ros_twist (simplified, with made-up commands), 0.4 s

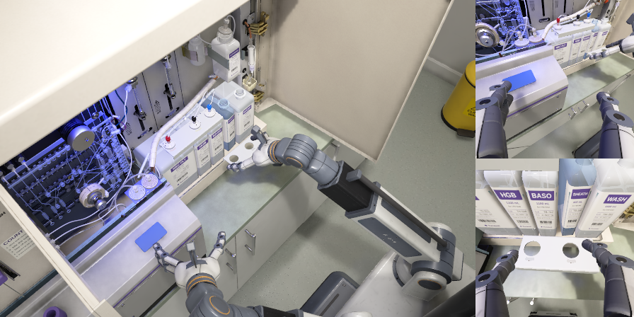R 607 0 198, 71 2 -70, 7 -100 4, 106, tips 0 -64 146, 12 50 149, -12 68 146. L 477 322 295, 73 -40 -55, -51 -86 -5, 126, tips 0 75 145, 12 -74 147, -12 -74 147. Camera 128 508 1208, 40 -39 -83, -72 -70 -1

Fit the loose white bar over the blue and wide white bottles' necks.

right_twist: {linear: {x: 0.050, y: -0.116, z: 0.193}, angular: {x: 0.00, y: 0.00, z: 0.00}}
right_gripper: {position: 0.091}
right_thumb: {thumb_x: 0.000, thumb_y: 0.000, thumb_z: 0.000}
right_index: {index_x: 0.000, index_y: 0.000, index_z: 0.000}
right_middle: {middle_x: 0.000, middle_y: 0.000, middle_z: 0.000}
left_twist: {linear: {x: 0.000, y: -0.001, z: 0.000}, angular: {x: 0.00, y: 0.00, z: 0.00}}
left_gripper: {position: 0.126}
left_thumb: {thumb_x: 0.000, thumb_y: 0.000, thumb_z: 0.000}
left_index: {index_x: 0.000, index_y: 0.000, index_z: 0.000}
left_middle: {middle_x: 0.000, middle_y: 0.000, middle_z: 0.000}
